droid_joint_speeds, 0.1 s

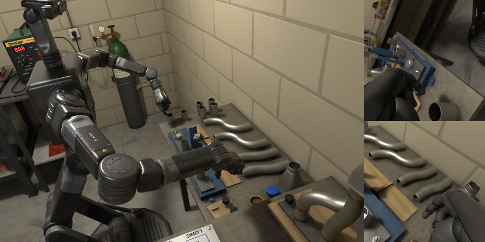R joints 56 70 -72 86 105 -43 -13, 472 -356 150, -15 27 -95, 93 36 -4, 26, tips 15 18 124, 15 75 126, 6 43 74, -10 40 66, -21 39 59. L joints 59 67 -87 91 123 -47 -112, 414 299 91, 33 -8 -94, 26 97 1, 36, tips 15 -12 124, 15 -82 125, 6 -44 74, -10 -40 66, -21 -39 60. Torso joints 368. Base. Camera 181 -1060 876, 19 82 -53, 94 -31 -13

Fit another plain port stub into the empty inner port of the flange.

[-0.15, -0.11, 0.16, -0.50, 0.28, -0.24, -1.22, 0.72, 0.000, 0.000, 0.000, 0.000, 0.000, 0.000, 0.000, 0.000, 0.000, 0.000, 0.000, 0.000, 0.000, 0.000, 0.000, 0.00, 0.00, 0.00, 0.00, 0.00, 0.00, 0.00, 0.62, 0.000, 0.000, 0.000, 0.000, 0.000, 0.000, 0.000, 0.000, 0.000, 0.000, 0.000, 0.000, 0.000, 0.000, 0.000, 0.000, 0.000, 0.000, 0.00]
